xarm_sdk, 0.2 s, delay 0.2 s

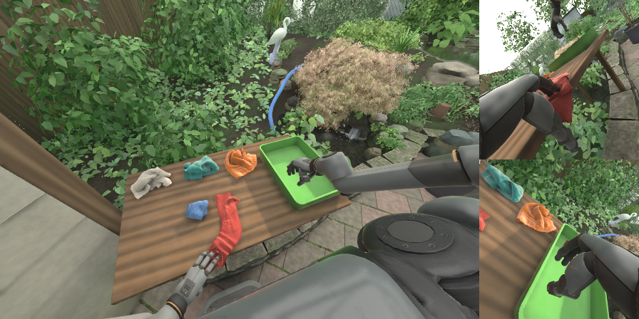R 440 -399 174, 0 0 -100, 100 0 0, 45, tips 16 16 124, 26 77 125, 6 78 125, -15 78 121. L 262 56 -9, 33 -34 -88, -59 65 -48, 96, tips 17 9 123, 29 -105 124, 6 -106 124, -18 -102 121. Base. Camera 125 -27 746, 64 -23 -73, -33 -94 0
right.set_servo_cartesian([440.2, -398.9, 174.0, -179.8, 0.0, 90.2])
right.set_gripper_position(397)
right.move_thumb(16.4, 16.3, 123.7)
right.move_index(26.3, 77.4, 124.7)
right.move_middle(5.6, 77.8, 125.0)
right.move_ring(-15.3, 77.8, 121.0)
left.set_servo_cartesian([262.3, 56.1, -8.6, -151.4, 0.8, -137.2])
left.set_gripper_position(850)
left.move_thumb(16.7, 9.2, 122.9)
left.move_index(29.0, -105.0, 123.5)
left.move_middle(5.6, -106.0, 124.2)
left.move_ring(-17.6, -102.5, 121.3)
base.move(0.0, 0.0, 0.0)

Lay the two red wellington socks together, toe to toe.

right.set_servo_cartesian([440.2, -398.7, 174.0, -179.8, 0.0, 90.2])
right.set_gripper_position(399)
right.move_thumb(16.6, 16.6, 123.7)
right.move_index(26.2, 77.2, 124.7)
right.move_middle(5.6, 77.9, 124.9)
right.move_ring(-15.2, 77.3, 121.0)
left.set_servo_cartesian([263.8, 54.4, -13.2, -142.7, 0.8, -138.1])
left.set_gripper_position(820)
left.move_thumb(16.7, 5.3, 124.4)
left.move_index(27.9, -99.0, 125.1)
left.move_middle(5.6, -104.0, 125.2)
left.move_ring(-17.1, -97.9, 121.3)
